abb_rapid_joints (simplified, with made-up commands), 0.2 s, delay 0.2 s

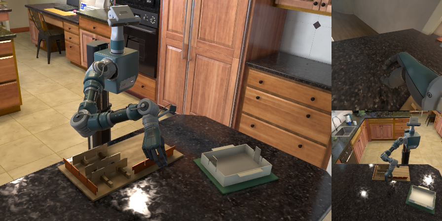R joints 49 54 -28 92 25 -87 87, 650 -434 1058, 44 8 -89, 36 -93 10, 21, tips 15 29 124, 24 65 125, 6 65 125, -10 40 66, -21 39 59. Torso joints 709. Base. Camera 1215 -1379 1804, -47 77 -43, 84 54 6
MoveAbsJ [49.4,54.1,-28.4,91.8,24.6,-86.7,87.4], v10, fine, tool0;
g_MoveTo 20.6;
Set_thumb [15.0,28.9,124.4];
Set_index [23.7,64.5,125.2];
Set_middle [6.3,64.5,125.0];
Set_ring [-9.6,39.8,65.7];
Set_little [-21.4,39.3,59.5];
Set_torso [709.2];
Set_base [0.0,0.0,0.0];

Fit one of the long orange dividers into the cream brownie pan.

MoveAbsJ [47.2,53.8,-26.5,90.9,23.1,-89.0,94.0], v60, fine, tool0;
g_MoveTo 20.2;
Set_thumb [15.0,28.8,124.4];
Set_index [23.6,64.8,125.3];
Set_middle [6.3,64.3,124.9];
Set_little [-21.2,39.4,59.5];
Set_base [0.1,0.0,0.0];
